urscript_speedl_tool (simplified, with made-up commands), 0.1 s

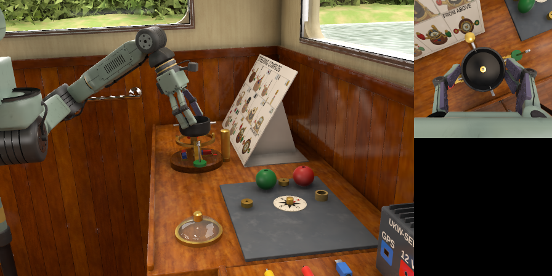R -51 306 1109, 44 89 -13, -27 -1 -96, 89. Base. Camera 1266, -1 32 95, 100 4 0

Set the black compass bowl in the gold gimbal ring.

speedl(in_tool([-0.003, -0.001, 0.023, 0.00, 0.00, 0.00]), a=5)
rq_move(87)
set_base([0.000, 0.000, 0.00])
